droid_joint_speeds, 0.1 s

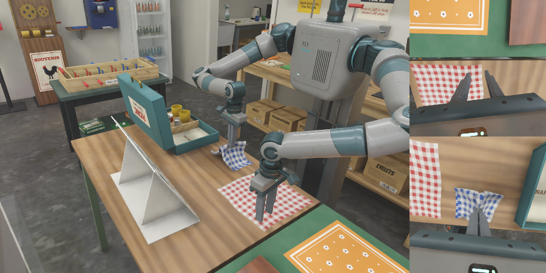R joints 55 33 -76 125 -118 101 86, 439 -115 877, 0 0 -100, 0 -100 0, 2. L joints 79 45 -103 98 -100 72 -23, 594 274 857, -2 0 -100, 98 19 -2, 42. Torso joints 783. Base. Camera 1138 751 1526, -47 -74 -48, -85 53 2

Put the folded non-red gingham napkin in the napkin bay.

[0.15, 0.00, 0.04, 0.10, 0.19, 0.09, 0.10, 0.98, 0.00, 0.00, 0.00, 0.00, 0.00, 0.00, 0.00, 0.67, 0.001, 0.000, 0.000, 0.00]
